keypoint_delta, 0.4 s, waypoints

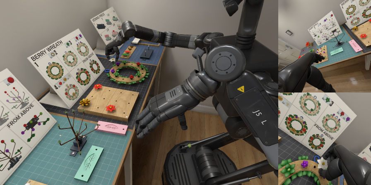R -159 534 1053, 0 100 0, -96 0 28, 19, tips 15 23 124, 15 69 125, 6 45 62, -10 42 56, -22 42 51. L 67 362 329, 0 100 0, 100 0 4, 96, tips 15 12 123, 21 -106 124, 4 -106 125, -13 -107 122, -28 -104 102. Base. Camera 633, 1 61 80, 100 -2 0

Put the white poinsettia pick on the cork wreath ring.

R499526499486500504513500496t501504499i501498499m500499503r500500502l501499502 L500500500500500500500500500 B500500500
